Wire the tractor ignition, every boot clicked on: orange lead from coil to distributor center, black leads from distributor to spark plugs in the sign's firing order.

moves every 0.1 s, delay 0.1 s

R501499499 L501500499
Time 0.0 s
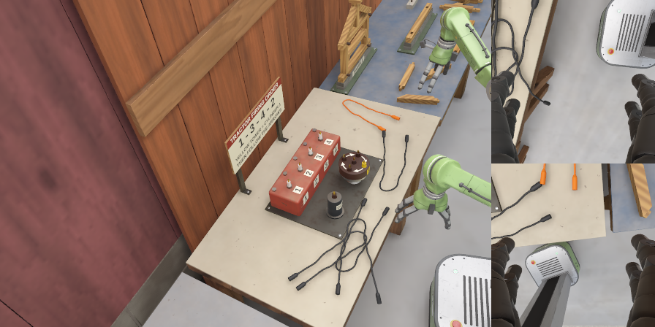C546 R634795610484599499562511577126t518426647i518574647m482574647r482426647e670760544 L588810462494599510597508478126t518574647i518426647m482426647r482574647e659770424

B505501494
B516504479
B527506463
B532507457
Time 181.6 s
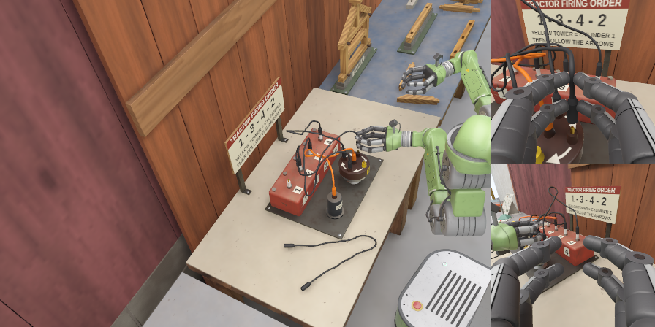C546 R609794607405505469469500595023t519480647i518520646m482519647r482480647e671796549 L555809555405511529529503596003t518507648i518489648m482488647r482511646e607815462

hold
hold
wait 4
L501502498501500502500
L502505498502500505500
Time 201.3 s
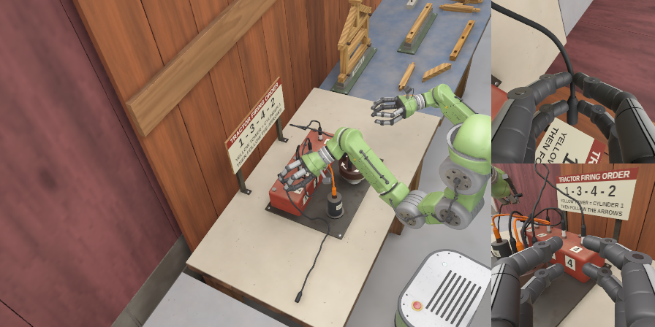C546 R579808585402506481481500598021t518481647i518519647m482519647r482481647e671806526 L484796501412541475467410472000t518506648i518491648m482488646r482512646e585810471

R549499516502495494500 L500484503491511512500
R547499515502494494500 L499486501490511513500
R542500513501495494500 L499488500490511513500
R535500511501496496500 L500489499491511513500
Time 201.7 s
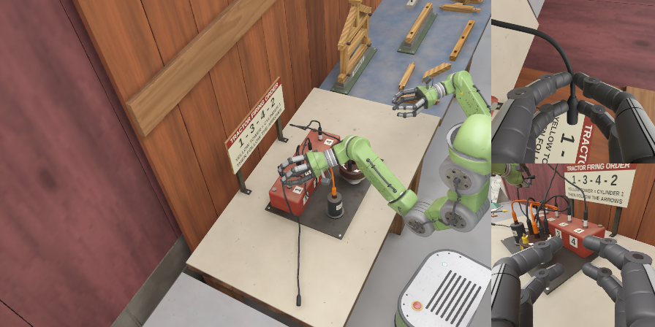C546 R600808591404514475474500597021t518481647i518519647m482519647r482481647e671804530 L484789503403520487481402490000t518507648i518491648m482488646r482512646e591814465

R528500508501496497500 L500490497491510513500
R519499505e501484509 L500492495490510514500e508505491
R508499502501499499500 L500495494490510514500
L500496492490511514500
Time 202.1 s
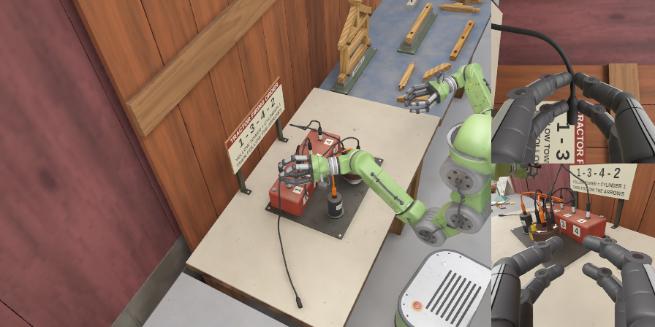C546 R610808594406518471471500596021t518481647i518519647m482519647r482481647e672800535 L483785503400500501500400505000t518507648i518491648m482488646r482512646e597818458

L500497492490511513500
L500498493490510513500
L501500495490510513500
L502500497489510513500
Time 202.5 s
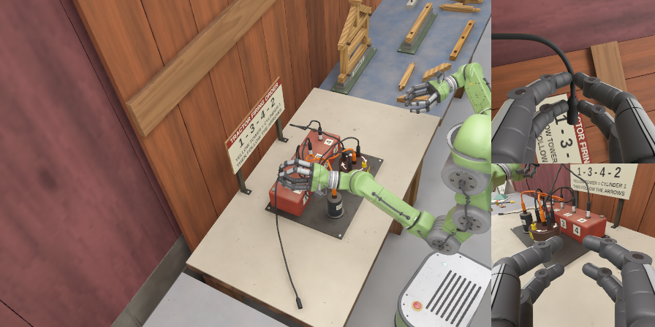C546 R610808594406519471470500596021t518481647i518519647m482519647r482481647e672799535 L483784500403481518522404518000t518507648i518491648m482488646r482512646e605820451

L502500498489510513500
L502500499489510513500
L502500500489510513500
L502501499489510512500
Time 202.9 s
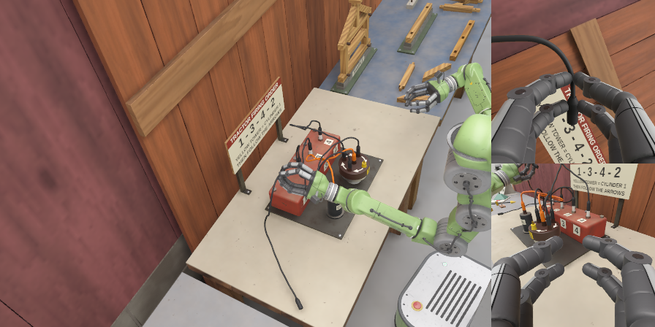C546 R610808594406519471470500596021t518481647i518519647m482519647r482481647e672799535 L484784500413467536543414527000t518507648i518491648m482488646r482512646e608821449

L502502499489510512500
L503503498488510512500
L503504498488510512500
L502506498489510512500
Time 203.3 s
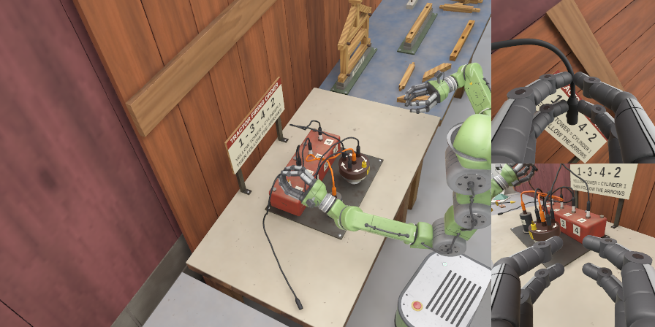C546 R610808594406519471470500596021t518481647i518519647m482519647r482481647e672799535 L485785501426460554562429533000t518507648i518491648m482488646r482512646e606821450

L502507497488510511500
L502507497488510511500
L501507497488510511500
L501508497488511511500
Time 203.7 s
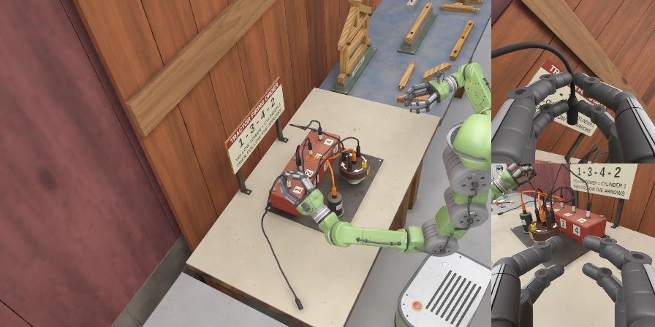C546 R610808594406519471470500596021t518481647i518519647m482519647r482481647e672799535 L486788500443459571578447532000t518507648i518491648m482488646r482512646e599822450

L501509497487511510500
L500509498487511510500
L499509500488511510500
L499509500488511510500
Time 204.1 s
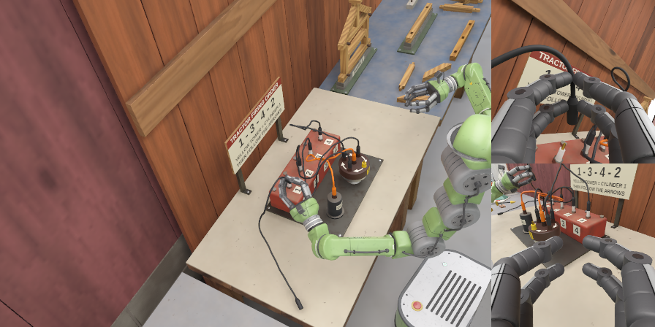C546 R610808594406519471470500596021t518481647i518519647m482519647r482481647e672799535 L486793500462465586590466527000t518507648i518491648m482488646r482512646e588820449

L499509500487511509500
L499510500487512509500
L499510500488512509500
L499509501488511509500
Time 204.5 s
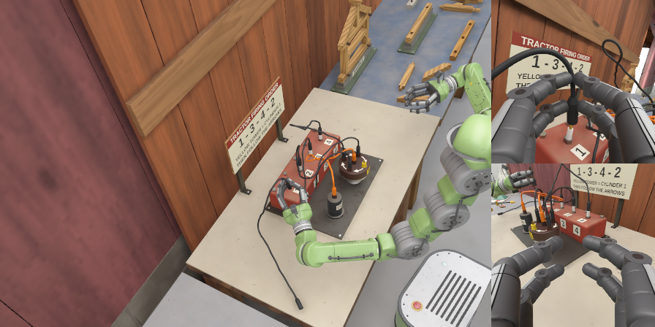C546 R610808594406519471470500596021t518481647i518519647m482519647r482481647e672799535 L486798500482477596598484515000t518507648i518491648m482488646r482512646e575816447

L499509502487511509500
L499509512489511509500
L499509528492508507500
L500507539494505504500
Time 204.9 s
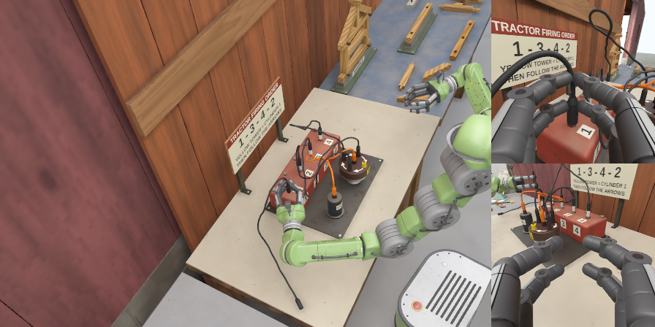C546 R610808594406519471470500596021t518481647i518519647m482519647r482481647e672799535 L485803504500492600600499500000t518507648i518491648m482488646r482512646e563811446

R502500500 L501505540
L502503534
L502501525
L501500515
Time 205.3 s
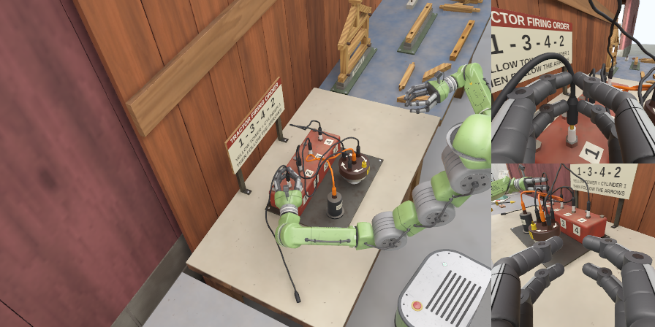C546 R610808594406519471470500596021t518481647i518519647m482519647r482481647e672799535 L486806520503495600600501497000t519507648i518491648m482488646r482512646e561809452

L501500506
hold
L501499500
hold
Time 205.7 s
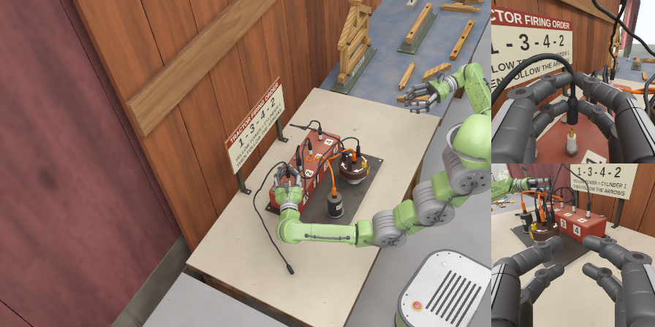C546 R610808594406519471470500596021t518481647i518519647m482519647r482481647e672799535 L486806523503495600600501497000t519507648i518491648m482488646r482512646e561809454

hold
hold
L501499499
hold
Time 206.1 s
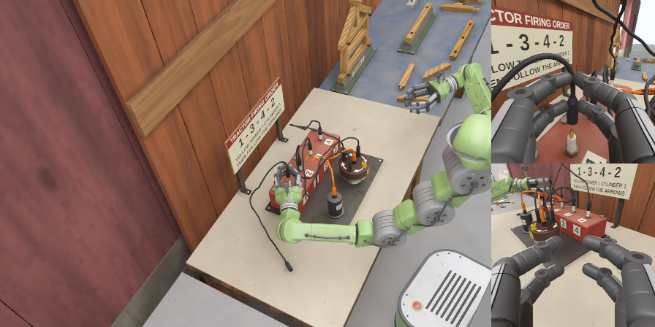C546 R610808594406519471470500596021t518481647i518519647m482519647r482481647e672799535 L486806523503496600600501497000t519507648i518491648m482488646r482512646e561809454

hold
hold
hold
hold
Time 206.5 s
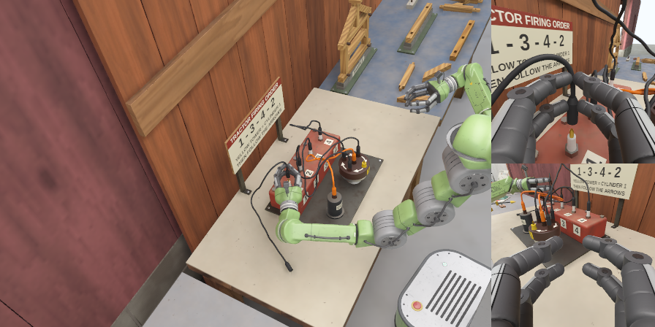C546 R610808594406519471470500596021t518481647i518519647m482519647r482481647e672799535 L486806523503495600600501497000t519507648i518491648m482488646r482512646e561809454

hold
hold
L501503500
L500507500
L500508500
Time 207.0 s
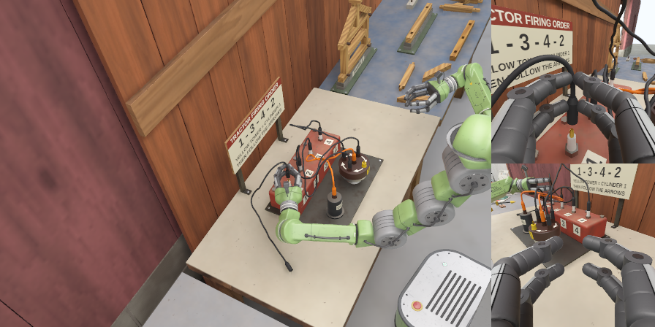C546 R610808594406519471470500596021t518481647i518519647m482519647r482481647e672799535 L486806523503496600600501497000t519507648i518491648m482488646r482512646e561809454

L501507500500500500500
L501507500
L501507500
L501508500
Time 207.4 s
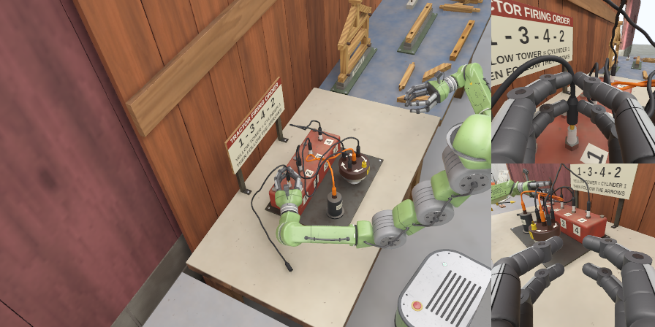C546 R610808594406519471470500596021t518481647i518519647m482519647r482481647e672799535 L486810523503495600600501497000t519507648i518491647m482488646r482512646e561809454

L501510500
L501512500
L501514500
L501512500m500537476e500504500
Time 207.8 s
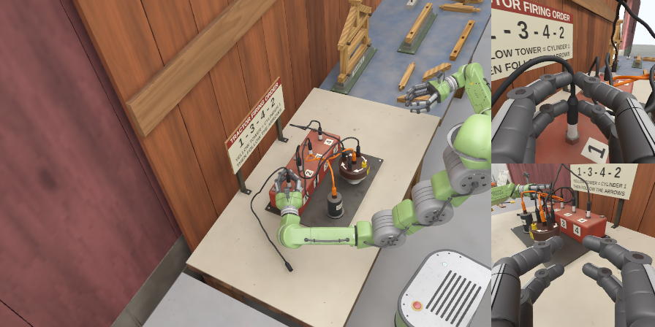C546 R611808594406519471470500596021t518481647i518519647m482519647r482481647e672799535 L486813523503495600600501497000t519507648i518491647m482488646r482512646e560809454

hold
L501506500
L501502500
L501499500
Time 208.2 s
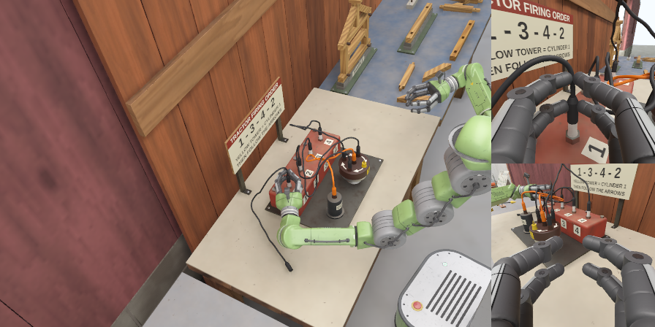C546 R611808594406519471470500596021t518481647i518519647m482519647r482481647e672800535 L486813523503494600600502497000t519507648i518491647m482488646r482512646e560810454

L501498500
L501498500
hold
hold
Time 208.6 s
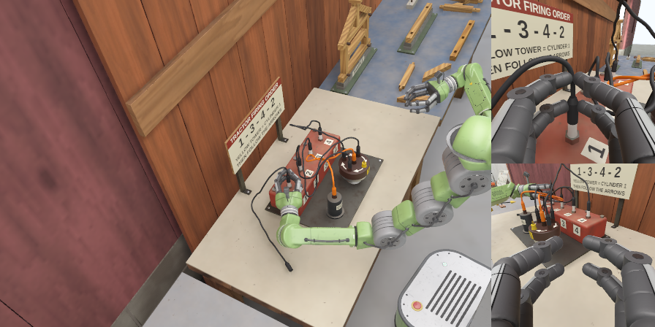C546 R610808594406519471470500596021t518481647i518519647m482519647r482481647e672800535 L486813523503496600600501497000t519507648i518491647m482488646r482512646e561810454

L501498499
L501497499
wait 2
L501500500t500472482i500538474m500534479r500464478
L501501500t500487491i500521487m500519490r500480489
